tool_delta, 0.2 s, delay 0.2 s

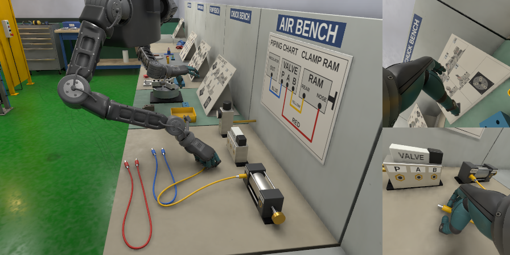R 72 596 889, 18 94 28, 85 0 -53, 16, tips 17 25 106, 17 68 108, 6 44 74, -10 40 66. L -8 423 1473, 47 71 52, -82 57 -4, 96, tips 15 12 123, 21 -106 124, 4 -106 125, -13 -107 122. Base. Camera 1445, 0 44 90, 100 -1 0

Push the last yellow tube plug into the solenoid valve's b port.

R498500505t500500500i500501500m500500500r500500500 L500500500 B500500500
